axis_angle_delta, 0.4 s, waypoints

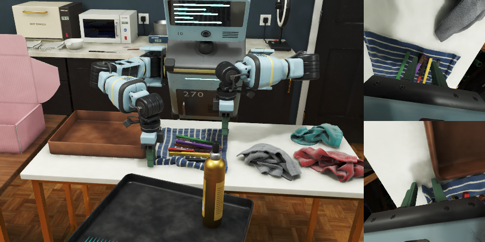R 612 -165 816, 1 1 -100, -100 0 -1, 35. L 513 87 902, 1 1 -100, 100 0 1, 33. Base. Camera 1674 38 1477, -90 -8 -43, -9 100 1

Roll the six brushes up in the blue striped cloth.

right position: 0.1 0.2 0.1; rotation: -0.69 -0.55 -0.46 0.1; gripper: 3.2
